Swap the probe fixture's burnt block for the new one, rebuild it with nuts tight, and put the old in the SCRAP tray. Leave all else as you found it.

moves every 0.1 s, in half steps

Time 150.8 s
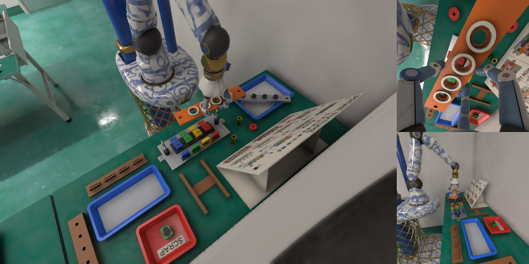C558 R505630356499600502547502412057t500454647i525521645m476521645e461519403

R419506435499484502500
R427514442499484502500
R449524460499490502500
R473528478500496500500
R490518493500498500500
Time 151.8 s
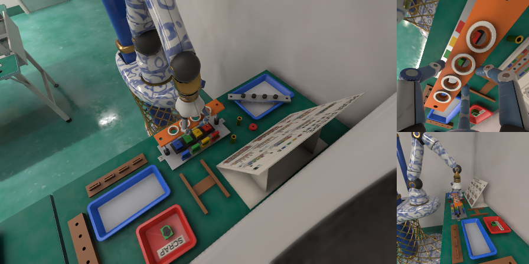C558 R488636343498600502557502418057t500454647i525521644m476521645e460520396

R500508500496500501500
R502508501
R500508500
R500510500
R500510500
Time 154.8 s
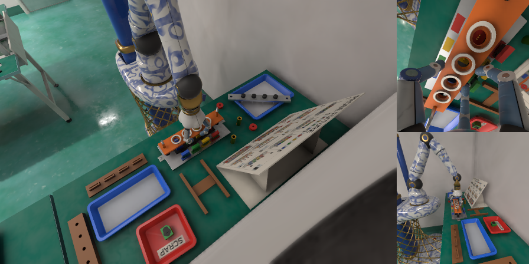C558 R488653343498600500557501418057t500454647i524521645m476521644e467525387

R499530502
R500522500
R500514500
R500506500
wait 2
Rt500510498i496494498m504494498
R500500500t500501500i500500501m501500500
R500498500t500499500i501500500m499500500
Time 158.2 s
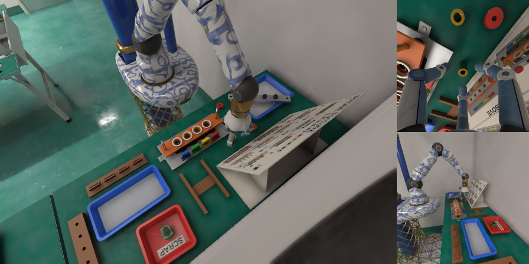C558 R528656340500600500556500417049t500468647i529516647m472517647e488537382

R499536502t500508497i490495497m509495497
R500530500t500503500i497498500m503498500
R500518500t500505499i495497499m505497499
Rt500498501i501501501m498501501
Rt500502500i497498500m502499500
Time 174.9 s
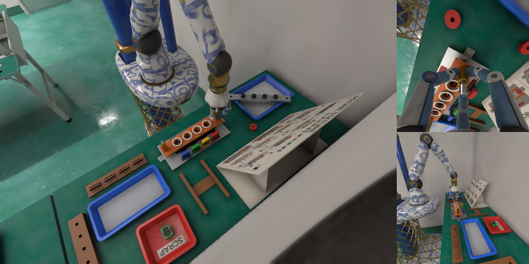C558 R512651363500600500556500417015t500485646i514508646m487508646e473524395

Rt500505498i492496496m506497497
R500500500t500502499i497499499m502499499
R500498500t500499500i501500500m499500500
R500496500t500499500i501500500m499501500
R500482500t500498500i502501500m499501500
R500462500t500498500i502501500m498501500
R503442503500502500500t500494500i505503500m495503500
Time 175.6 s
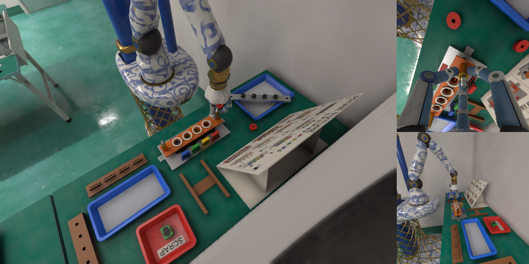C558 R512645363500600500556500417020t500482646i516509646m485509646e471523397

R511430505500504500500t500488500i510506500m490506500
R532430518500512500500t500484501i514508501m486508501
R558436531502522501500t500482501i515509501m484509501
R574458540501530502500
R580480542499534502500i506504500
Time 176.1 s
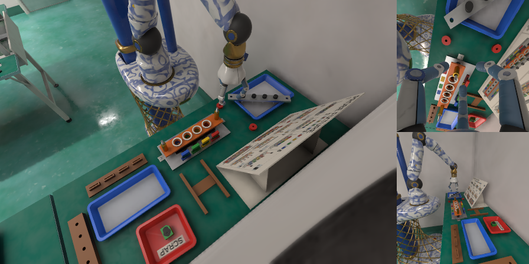C558 R525630371500600500540500408061t500461647i533519647m467519647e467520404

R583496545500534500500
R582504547501532498500
R583512545501532498500
R583520545500534500500
R581532544500534500500
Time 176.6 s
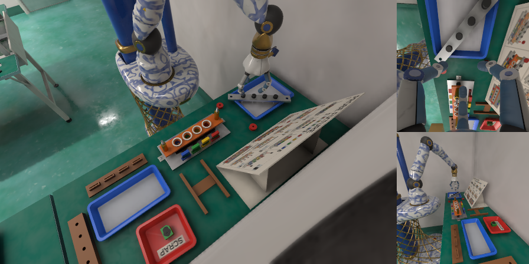C558 R548633383499600500509500400065t500459647i535520647m465520647e482525404

R579544544501532498500
R566558538501526498500
R550570529499520498500
R529564515499512498500
R511546505
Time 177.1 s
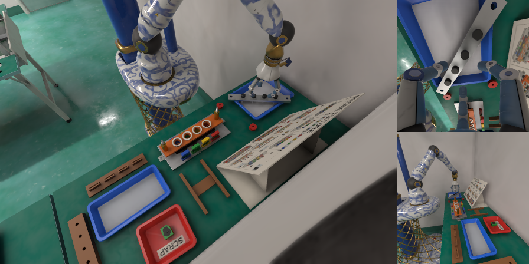C558 R562648390499600500490500401065t500459647i535520647m465520647e499536405

R502524501
R498508499501500498500
hold
hold
R500510500
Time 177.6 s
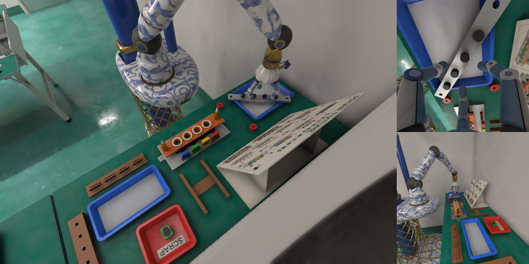C558 R562650390500600500490500401065t500459647i535520647m465520647e500537405

R499524502
R499530502
R500530500
R500530500
R500526500
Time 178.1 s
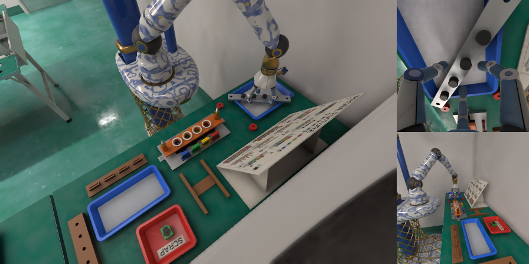C558 R562659390500600500490500401065t500459647i535520647m465520647e504540404

R500514500
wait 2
Rt500504500i497498500m503498500
Rt500509500i492495500m507495500
Rt500513500i489494500m511494500
Rt500513500i489494500m511494500
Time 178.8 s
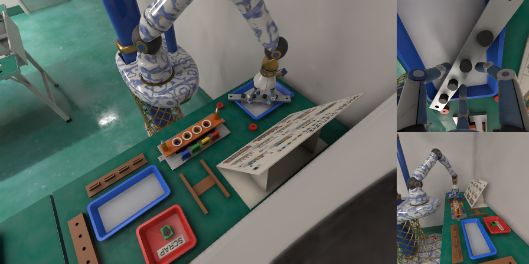C558 R562660390500600500490500400050t500467647i529516647m471516647e504541404

Rt500502499i498499499m501499499
Rt500506497i495496497m505495497
Rt500512494i489491493m511491493
Rt500515494i486489493m514489493
Ri489490495m511490495
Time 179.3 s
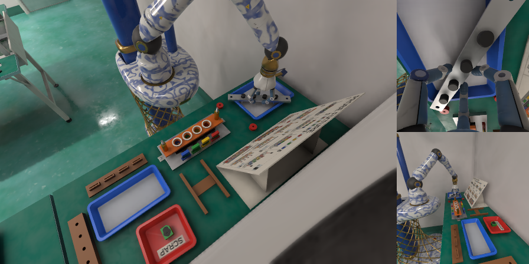C558 R562660390500600500490500400037t500469646i519514644m480515644e504541404

Rt500518493i492489496m508489496
Rt500518494i495489497m505489497
Rt500517494
Ri496488497m504488497
hold
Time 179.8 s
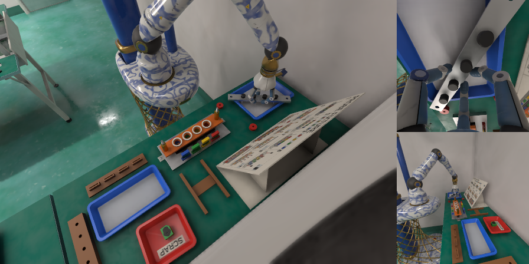C558 R562660390500600500490500401034t500469646i518514644m482514644e504541404

R500490500
R500482500i497487497m503487497
R500472500
R500466500
R500464500i498488496m502487496
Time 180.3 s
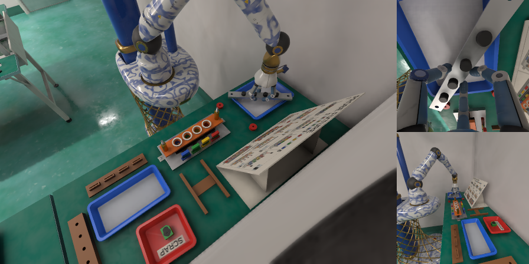C558 R562655390500600500490500401035t500468647i518513645m482513645e502539404

R498468499
R498482499t500519493i499487497m501487497
R500492500
hold
Rt500518494i490492494m511493494
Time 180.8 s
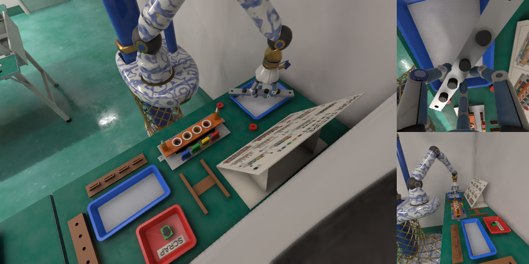C558 R562651390500600500490500401035t500468647i518512645m481512645e500537405

R500494500
R500478500
R498458499i493491495m505490496
R488434492500496500500i495490496m503490497
R474418482502492501500
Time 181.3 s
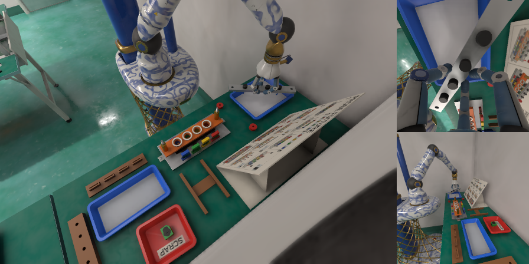C558 R561642390500600500491500400031t500469647i514513643m486513643e496533406

R453422470504488499500
R437436459504484499500i496489496m502489497
R423450451506480502500i494492496m505492496
R417462447506478502500
R414472444506476502500
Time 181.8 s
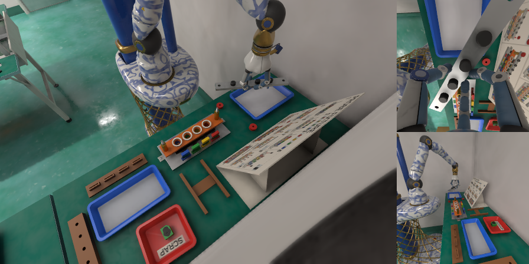C558 R543627379500600504507504400030t500469647i514514643m486513643e478524404

R412478443506476502500
R412484443504476501500
R411486441502476501500
R410486443501476502500
R412488443499476502500
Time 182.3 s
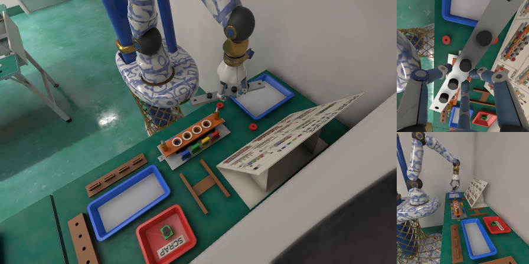C558 R519622364499600506529506405030t500469647i514514643m487514642e465519404

R412492443499476502500
R412496443499476502500
R412506443500476500500
R416518445500478500500
R428536452499480502500
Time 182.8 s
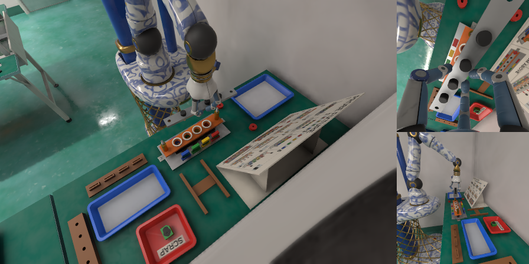C558 R496624349498600506550506413030t500469647i514514643m487514642e458518402

R442552462499484502500
R464552479499490502500
R486540492
R496522499
hold
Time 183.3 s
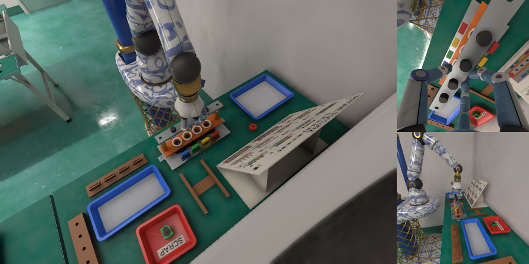C558 R487635343497600506557507418030t500469647i513514643m487514642e461521395

hold
hold
hold
R502500501
R502502501501500498500
R499504502
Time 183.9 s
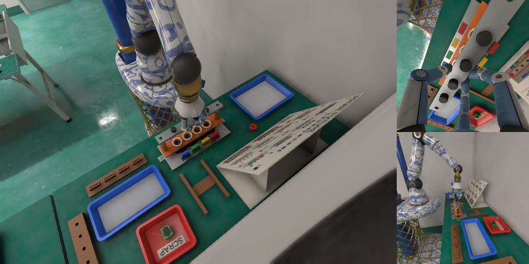C558 R487636343497600505557506418030t500469647i513514643m487514642e461521395

R499504502
R499506502
R500508500
R498508499
R500508500
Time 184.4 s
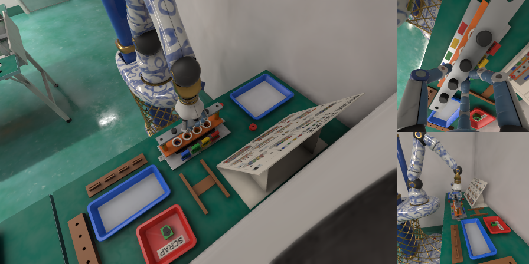C558 R487638343497600506557506418030t500469647i513514643m487514642e462521394

R500508500
R500508500
R499508502
R500508500
R500506500
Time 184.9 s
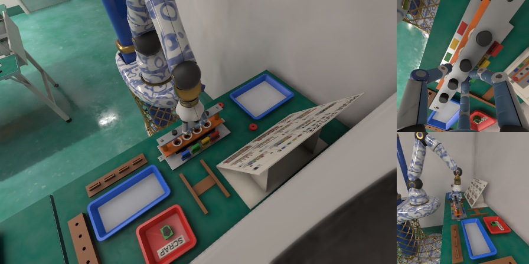C558 R487641343497600506557506418030t500469647i513514643m487514642e463522392

R501504498
R500502500
R500502500
R499502502
R499502502
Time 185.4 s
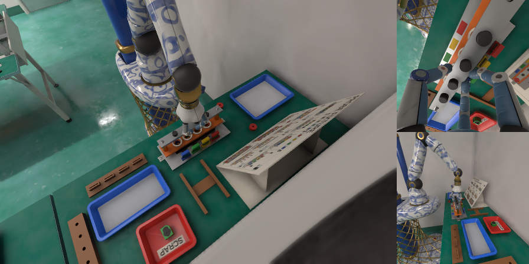C558 R487642343497600506557506418030t500469647i513514643m487514642e463522391

R498502501
R498502499
hold
R501500498
R500504500
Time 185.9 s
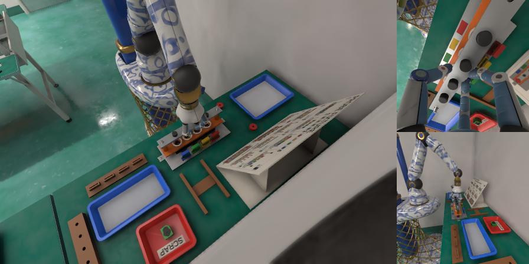C558 R487643343497600506557506418030t500469647i513514642m487514642e464523391

R500504500
hold
R500498500
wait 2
Rt500509497i497495498m502495498
Rt500501500i499500500m501500500
Rt500499500i501500500m499500500
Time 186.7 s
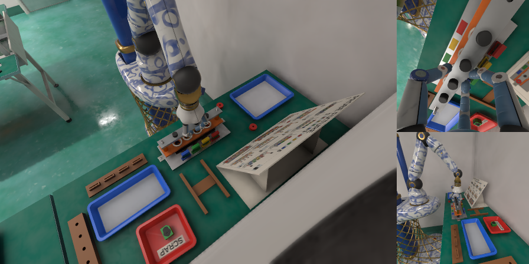C558 R487644343497600505557506418032t500468647i513515643m487515642e464523390

R500494500t500499500i502501500m498501500
R499480502t500498499i503501500
R499466502t500498499i503501500m497501500
R505450506500496500500t500492499i512504502m488504502
R512438516500488500500t500494500i515504503m484505503
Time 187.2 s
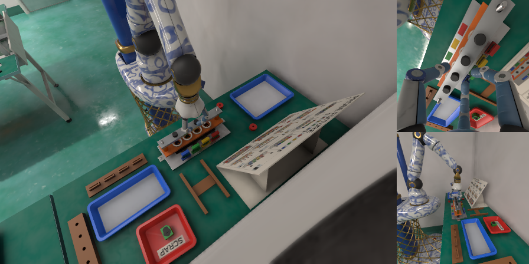C558 R488635344497600505559506419045t500462646i521517644m479517643e461521395

R528444541499468498500i514504503m485504503
R542460564497452497500i510502502
R551480577497442497500m495501501
R553496582497438497500m497500501
R553508582499438496500
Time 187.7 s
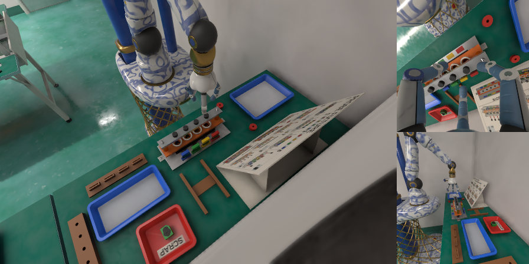C558 R500628363498600500590501456062t500460647i533520646m467520646e456517408

R551516581499440496500
R552524580501440498500i501500500
R551534577501442498500
R547548570502448499500
R539562561502456499500
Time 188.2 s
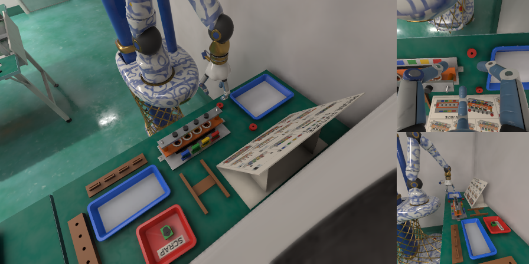C558 R514638383499600499600501508063t500460647i534520646m466520646e461518409

R526574541502468499500
R514578523501482498500
R506562508501494498500
R501542502
R498522499
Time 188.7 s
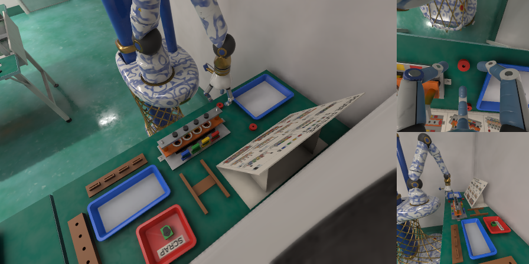C558 R517654388500600500598500520063t500460647i534520646m466520646e475523401

hold
hold
hold
R504512499t500503500i498499500m502499500
R506526500500498500500t500505500i496498500m504498500
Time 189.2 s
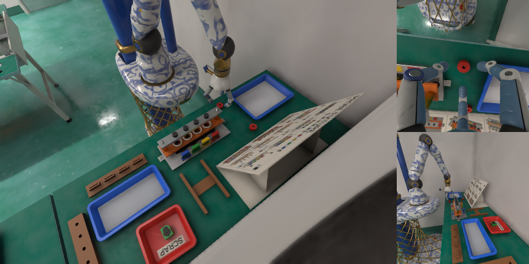C558 R517656388500600500598500520061t500461647i533519646m467519646e476524400

R506534502t500505500
R502534501t500505500i496498500m504498500
R500530500t500505500i496498500m504498500
R500526500t500504500i496498500m504498500
R500516500t500501500i499499500m501499500
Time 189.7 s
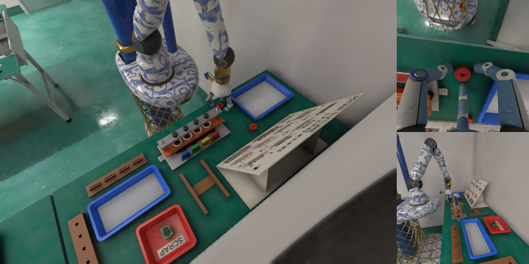C558 R518665388500600500598500520047t500469647i527516646m472516646e484528397

Rt500505498i494496498m506496498
Rt500501500i499499500m501499500
Rt500504499i496497499m505497499
Rt500500501i501500501m500500501
Rt500505501i496498501m505497501
Rt500510501i491495501m508495501
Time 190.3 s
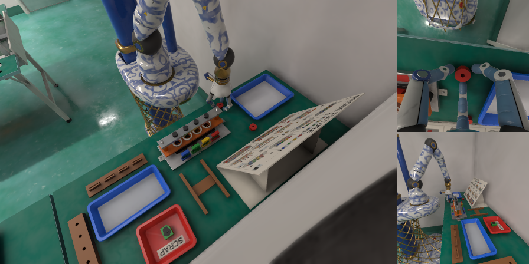C558 R518665388500600500598500520037t500474647i524513646m477513647e485529397

Rt500512500m510494500
Rt500506500i492496500m507496500
Rt500503498i495497497m505497497
Rt500507495i490494494m510494494
Rt500511494i486492492m514492492
R498498499i487493493
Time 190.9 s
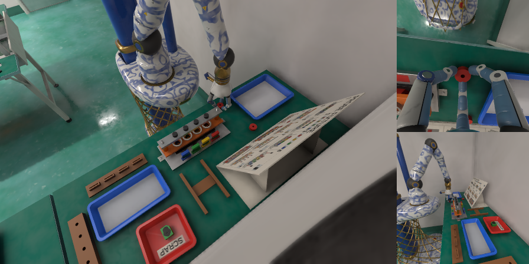C558 R518665388500600500598500520026t500480646i519510646m482510647e485529397

R500482500m513493493
R500460500
R500434500i488493494
R498416499500498500500
R498406493500484500500
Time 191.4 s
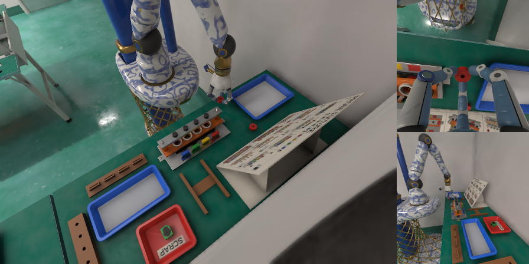C558 R518651388500600500598500521025t500480646i518510646m482510646e473522402

R498406485502466501500
R496424476502446501500
R494446469502430501500
R492466464499422502500
R492478464499420502500
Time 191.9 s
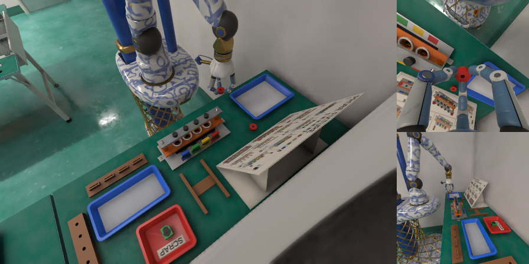C558 R516633381500600500574500568025t500480646i518510646m482510646e461518408

R493486467500422500500
R493492465500422500500
R491496466500422500500
R491496466500422500500
R491496466500420500500
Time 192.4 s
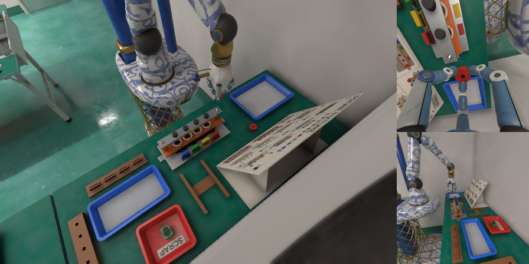C558 R514631372500600500509500600025t500480646i518510646m482510646e460518405

R493496467500422500500
R493498467501426498500
R492502471501432498500
R493512479498452499500
R498518487498470499500
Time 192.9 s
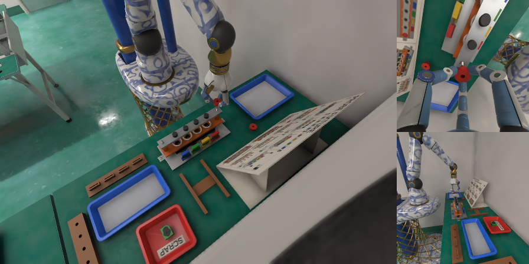C558 R512632364500600500448500586025t500480646i518510646m482510646e460519401

R500514494500486500500
R500504500500496500500
R499500502
hold
hold
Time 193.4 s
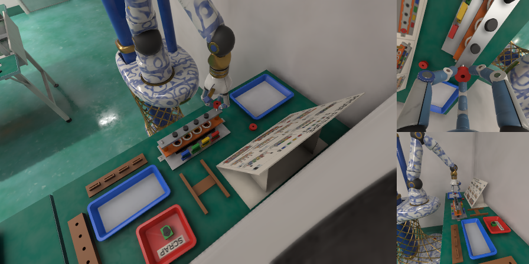C558 R512634363500600500443500582025t500480646i518510646m482510646e461519399

R500502500e505500506
R500504500
R502504501
R500504500
R500506500
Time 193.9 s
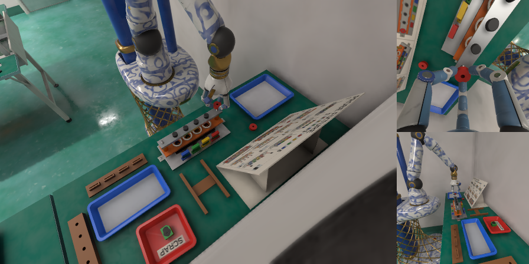C558 R512635363500600500443500582025t500480646i518510646m482510646e462520400

R500508500
R500510500
R499510502
R499510502
R500508500
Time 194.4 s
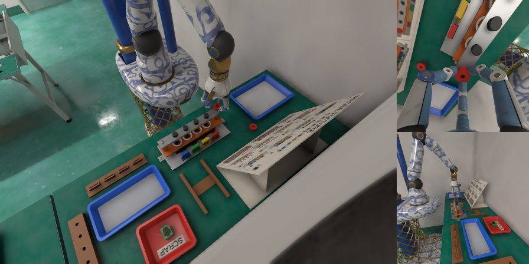C558 R512637363500600500443500582025t500480646i519510646m482510646e463520398

R500508500m512492494
R500508500
hold
hold
R500504500500546500500
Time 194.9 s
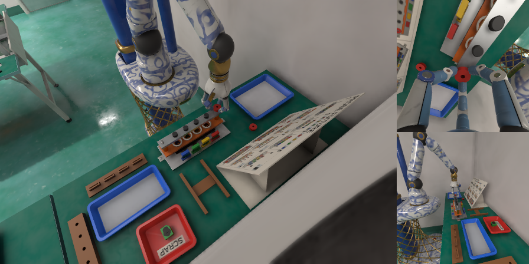C558 R512639363500600500443500582025t500480646i518510646m482510646e463521397

R500504500500592500500
R498504499499610502500
R498504499499612502500
R500504500499612502500
R498502499500612500500
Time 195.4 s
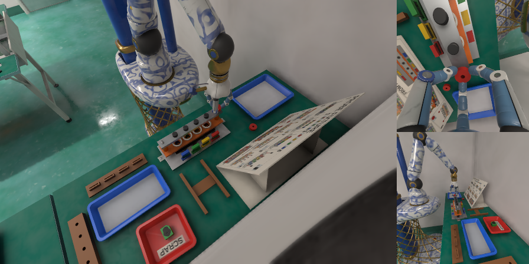C558 R512639363500600500534500594025t500480646i518510646m482510646e465520399

R498504499500612500500
R498504499499612502500
R500502500499612502500
R500504500500612500500
R498504499500614500500
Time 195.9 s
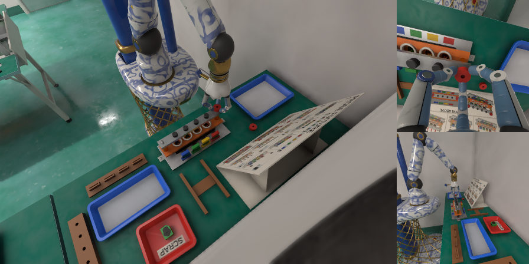C558 R512639363500600500598500518025t500480646i518510646m482510646e467520401

R498502499500612500500
R498504499500612500500
R498504499500612500500
R498504499501612502500
R498504499501612502500
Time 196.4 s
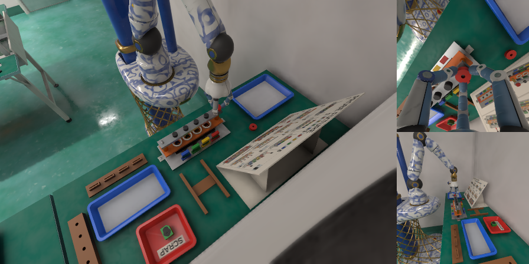C558 R512639363500600500565500424025t500480646i519510646m482511646e468520403

R498504499499612502500
R498502499498614499500
R498502499500614500500
R498504499499612502500t500509496i486494494m511490494
R498504499499612502500
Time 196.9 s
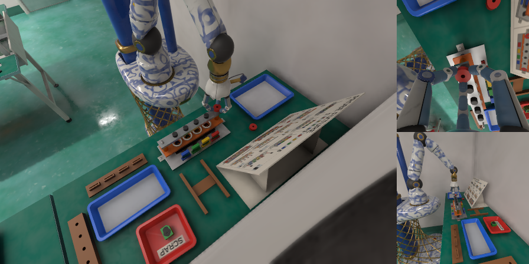C558 R512639363500600500467500406025t500480646i519510646m483510646e470521405

R498502499499612502500e515502515
R498504499500612500500
R498504501499612502500
R498502501499612502500
R498504501499604502500
